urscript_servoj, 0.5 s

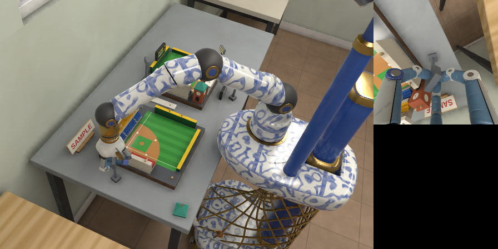R joints -33 55 12 66 -12 61 16, 520 372 923, 0 -1 -100, 87 49 -1, 9, tips 0 -18 132, 8 6 131, -7 6 131. Torso joints 579. Base. Camera 129 961 1934, 17 -65 -74, -92 -37 12
servoj([-0.5674, 0.9595, 0.2138, 1.1470, -0.2035, 1.0605, 0.2827])
rq_move(239)
set_thumb([0.000, -0.018, 0.132])
set_index([0.008, 0.006, 0.131])
set_middle([-0.007, 0.006, 0.131])
set_torso([0.579])
set_base([0.000, 0.000, 0.0000])

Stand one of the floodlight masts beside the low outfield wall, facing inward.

servoj([-0.5698, 0.8543, 0.2100, 1.1737, -0.1793, 1.1301, 0.3351])
rq_move(255)
set_thumb([0.000, -0.012, 0.129])
set_index([0.007, 0.001, 0.129])
set_middle([-0.006, 0.000, 0.129])
set_base([0.000, 0.000, -0.0003])
